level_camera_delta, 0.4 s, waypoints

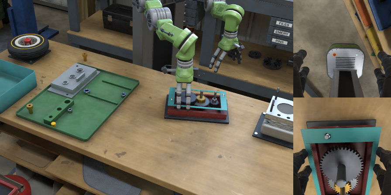R 170 920 1252, 6 100 -1, 12 1 99, 122, tips 18 -69 147, 18 69 147, -18 69 147, -18 -69 147. L 395 953 1565, 0 100 0, -84 0 -54, 126, tips 18 74 147, 18 -74 147, -18 -74 147, -18 74 147. Base. Camera 984, 1 60 80, 100 -2 0

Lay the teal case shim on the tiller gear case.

R502512499500500500485t500518503i500473505m500474505r500527505 L500500500 B500500500
